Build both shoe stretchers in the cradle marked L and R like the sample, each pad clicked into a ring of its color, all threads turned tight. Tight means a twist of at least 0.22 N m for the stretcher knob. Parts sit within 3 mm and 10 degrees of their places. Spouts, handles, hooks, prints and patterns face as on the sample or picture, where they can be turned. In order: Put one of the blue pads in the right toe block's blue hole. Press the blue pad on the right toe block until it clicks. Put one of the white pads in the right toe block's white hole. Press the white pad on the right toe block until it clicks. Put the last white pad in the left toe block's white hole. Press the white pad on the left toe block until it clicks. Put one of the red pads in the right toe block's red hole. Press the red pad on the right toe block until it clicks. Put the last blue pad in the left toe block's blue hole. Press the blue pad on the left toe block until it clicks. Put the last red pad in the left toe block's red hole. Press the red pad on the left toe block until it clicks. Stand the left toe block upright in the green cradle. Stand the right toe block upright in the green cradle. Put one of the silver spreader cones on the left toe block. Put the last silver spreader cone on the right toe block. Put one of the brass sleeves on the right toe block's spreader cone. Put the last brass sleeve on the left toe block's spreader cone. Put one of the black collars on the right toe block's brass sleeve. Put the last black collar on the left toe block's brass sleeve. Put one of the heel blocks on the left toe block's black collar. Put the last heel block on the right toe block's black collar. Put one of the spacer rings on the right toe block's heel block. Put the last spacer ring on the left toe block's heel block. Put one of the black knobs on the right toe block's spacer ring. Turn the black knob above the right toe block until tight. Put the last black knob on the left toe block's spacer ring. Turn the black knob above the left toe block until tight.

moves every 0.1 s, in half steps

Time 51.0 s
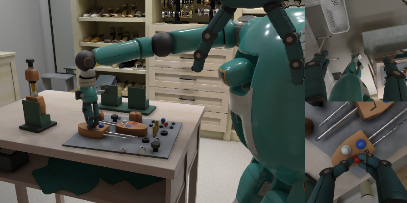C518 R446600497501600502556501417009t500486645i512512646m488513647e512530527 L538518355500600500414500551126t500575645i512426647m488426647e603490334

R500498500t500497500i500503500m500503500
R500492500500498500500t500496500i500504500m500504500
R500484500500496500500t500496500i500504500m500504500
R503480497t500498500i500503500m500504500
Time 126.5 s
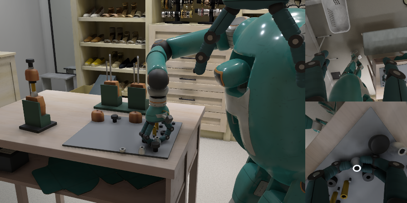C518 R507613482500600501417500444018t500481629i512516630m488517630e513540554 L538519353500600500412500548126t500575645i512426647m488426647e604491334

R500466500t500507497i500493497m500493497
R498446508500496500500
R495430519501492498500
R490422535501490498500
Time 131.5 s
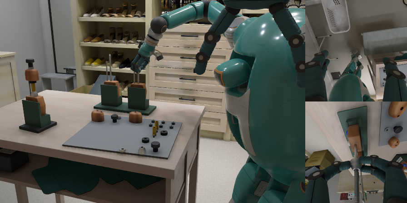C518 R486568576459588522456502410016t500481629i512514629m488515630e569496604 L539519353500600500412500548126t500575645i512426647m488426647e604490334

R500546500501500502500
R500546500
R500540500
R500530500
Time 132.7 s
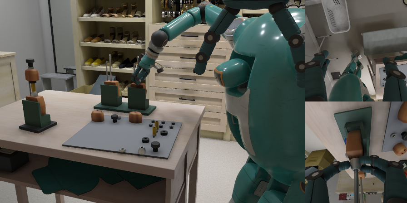C518 R486580576458588523458504409019t500479630i512514629m488516630e565500604 L538519353500600500412500548126t500575645i512426647m488426647e604490334

R500488500498502501500t500497500i500504500m500504500
R500472500t500495499i500508500m500507500
R500450500498502501500t500496500i500509501
R500436500498502499500t500498500i500508501
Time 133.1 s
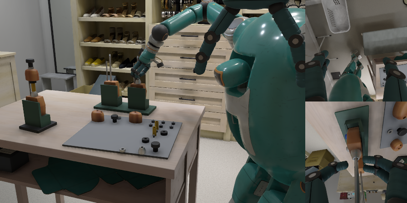C518 R486572576458588522456502410031t500474629i512523630m488523630e568498604 L538519353500600500412500548126t500575645i512426647m488426647e604490334

R499436502495500488500i500503501
R498444501490500476500
R498450501486500469500
R498456499484500467500
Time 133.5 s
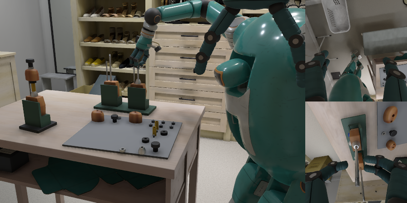C518 R486560576475596514456502410033t500474629i512524630m488524630e567496603 L538519353500600500412500548126t500575645i512426647m488426647e604490334

R498458499484500467500
R498458499484500469500
R498456501487500472500e462506486
R499456498490500476500
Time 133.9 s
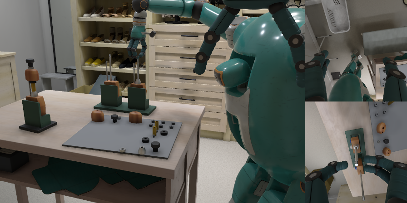C518 R486550575497600503456501410033t500474629i512524630m488524630e558498601 L538519353500600500412500548126t500575645i512426647m488426647e604490334

R502456484495498488500
R505462466499496496500
R506482439500494500500
R506508417500492500500
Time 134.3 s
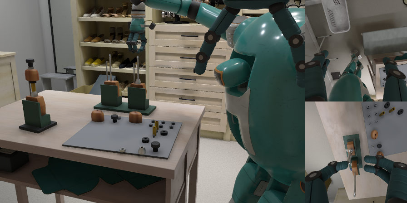C518 R487545565500600501460501408033t500474629i512524630m488524630e553498599 L539519353500600500412500548126t500575645i512426647m488426647e604490334

R507528407500492500500
R507540405500492500500
R509546407500492500500e456516478
R509550407500492500500e452518472
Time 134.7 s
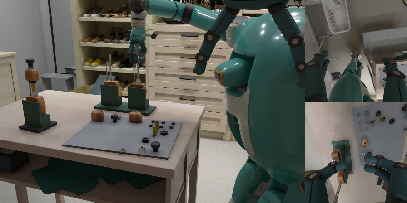C518 R489554544500600501466501406033t500474629i512524630m488524630e544502595 L538519353500600500412500548126t500575645i512426647m488426647e604490334

R509552407500492500500
R508554409498492499500
R508556409498492499500
R508554411500492500500
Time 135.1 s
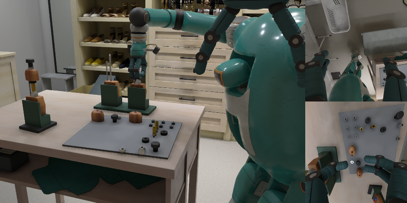C518 R490566524500600501472501404033t500474629i512524630m488524630e532509587 L538519353500600500412500548126t500575645i512426647m488426647e604490334

R508556409500492500500
R508556409499492502500
R508558411499492502500e452534439
R508558411498492499500e456534434
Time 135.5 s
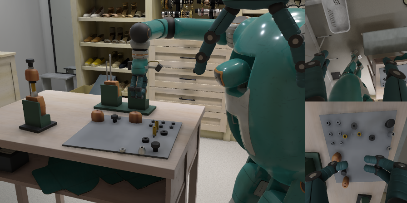C518 R491579503500600501478501403033t500474629i512524630m488524630e520517574 L538519353500600500412500548126t500575645i512426647m488426647e604490334

R508556411498492499500
R508556411500492500500
R508558411500492500500
R508558411499492502500
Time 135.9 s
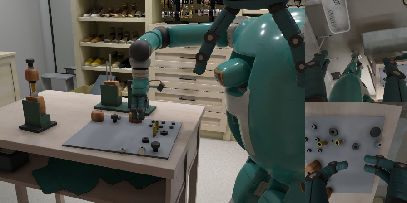C518 R493590486500600501483501401033t500474629i512524630m488524630e511526557 L538519353500600500412500548126t500575645i512426647m488426647e604490334

R507556415499492502500
R508552419498492499500
R507542436498494499500
R504528455499496502500
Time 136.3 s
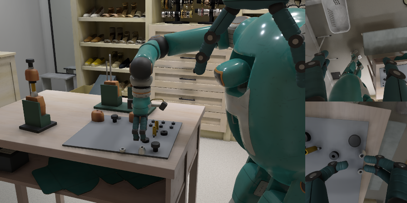C518 R494602467500600501489501401033t500474629i512524630m488524630e508534540 L538519353500600500412500548126t500575645i512426647m488426647e604490334

R502516476499496502500
R501508488
hold
R501500498
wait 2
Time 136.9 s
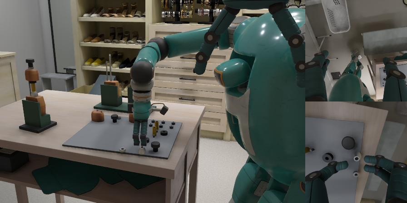C518 R494604465499600501490501400033t500474629i512524630m488524630e508536537 L538519353500600500412500548126t500575645i512426647m488426647e604490334

hold
R498514499
R498528499501500498500
R500540500e502514494
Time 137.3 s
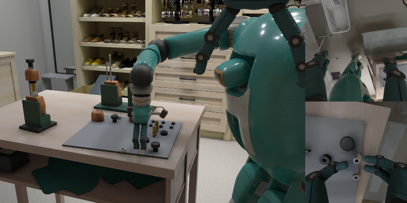C518 R494608465500600501490501400033t500474629i512524630m488524630e508537536 L538519353500600500412500548126t500575645i512426647m488426647e604490334

R498542499
R501534498
R500520500
R500510500
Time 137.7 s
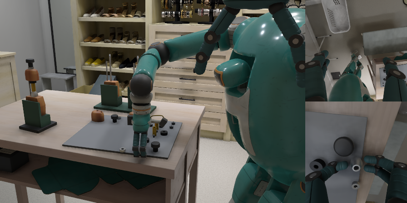C518 R494614465500600501490501400033t500474629i512524630m488524630e509540535 L539519353500600500412500548126t500575645i512426647m488426647e604490334

R500504500
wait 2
Rt500506501i500495500m500495500
hold
Ri500495500
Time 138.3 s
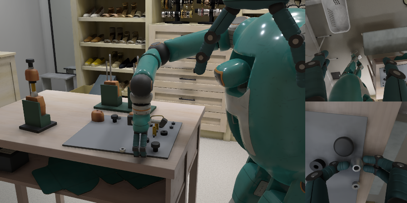C518 R494614465500600502490502400026t500478629i512521630m488521630e509540535 L538519353500600500412500548126t500575645i512426647m488426647e604490334

Ri500495500m500495500
Ri500500501m500495500
Rt500502500m500495500
Rt500500499i500498498m500499499
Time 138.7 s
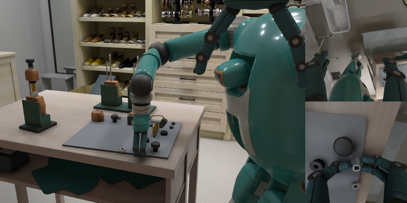C518 R494614464500600501490501400020t500481629i512520631m488517631e509540535 L538519353500600500412500548126t500575645i512426647m488426647e604490334

Rt500504497i500494497m500496497
Rt500507496i500491496m500493496
Rt500508496i500491496
Rt500508497i500489496m500492497
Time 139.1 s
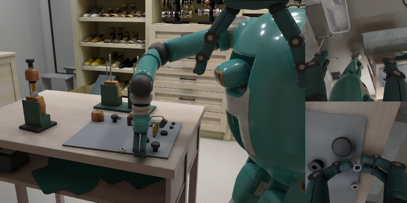C518 R494614464500600501490501400017t500483627i512518630m488515629e509541535 L538519353500600500412500548126t500575645i512426647m488426647e604491334

Rt500508497m500492497
hold
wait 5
R501496504
R501490504
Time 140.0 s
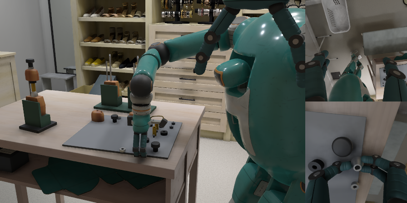C518 R494614464500600501490501400016t500483628i512518631m488515630e509540535 L538519353500600500412500548126t500575645i512426647m488426647e604490334

R499476504
R498462506t500509496i500488495m500491496
R493444517
R488428530500498500500
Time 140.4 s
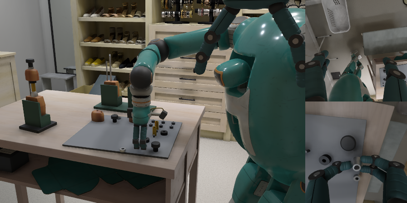C518 R494606466500600501490501400015t500483628i512517630m488514630e508536538 L538519353500600500412500548126t500575645i512426647m488426647e604490334

R481424547500496500500
R477426560
R473430567500498500500
R470434571501496498500
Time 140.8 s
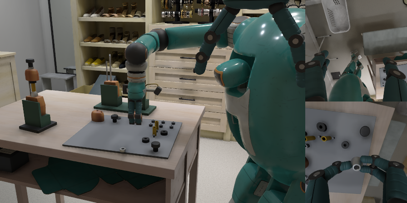C518 R489589479500600501492501400015t500483629i512516631m488513630e509527550 L538519353500600500412500548126t500575645i512426647m488426647e604490334

R469438575501496498500e517454559
R468440578500496500500
R468444580t500510495m500493497
R467450582502496501500
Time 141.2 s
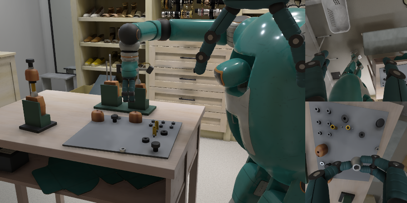C518 R482576496500600501495501400015t500483629i512516631m488514630e514518563 L539519353500600500412500548126t500575645i512426647m488426647e604490334

R467450582
R467450584500498500500
R466454586500496500500
R466458588
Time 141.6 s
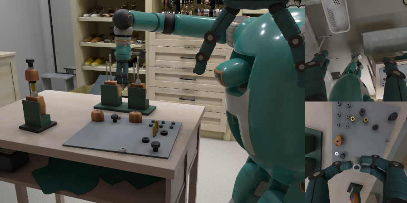C518 R475565515500600501498501400015t500483629i512516631m488514630e520512573 L538519353500600500412500548126t500575645i512426647m488426647e604490334

R464460587501496498500
R464460587e522476527
R464462587502496501500e521476522
R465466590e519484520
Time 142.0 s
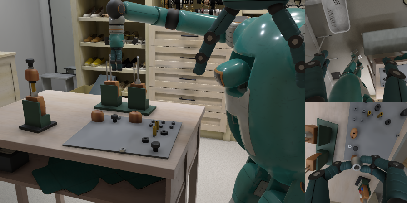C518 R468557532501600501500501400015t500483629i512516631m488514630e525508580 L538519353500600500412500548126t500575645i512426647m488426647e604491334

R464466592499498502500e517486515
R464474592500496500500e510490509
R463474591502496501500
R463480591502496501500
